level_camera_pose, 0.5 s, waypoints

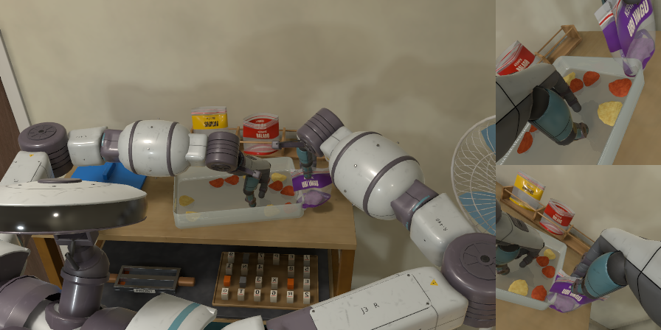R 124 790 1090, 1 99 14, 6 -14 99, 0, tips 20 48 155, 30 67 156, 6 65 155. L -10 922 1143, 1 100 1, -52 1 -85, 13, tips 21 -35 153, 23 -81 155, 9 -54 93. Camera 947, -2 58 82, 100 4 0
R531697522501599514506486599000t500500500i500500500m500500500 L497731536501600501448501415013t500500500i500500500m500500500

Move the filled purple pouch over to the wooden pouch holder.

R531693523501599514506486599001t503515495i499488496m500495498 L497732536501600502448502415013t501500501i500499500
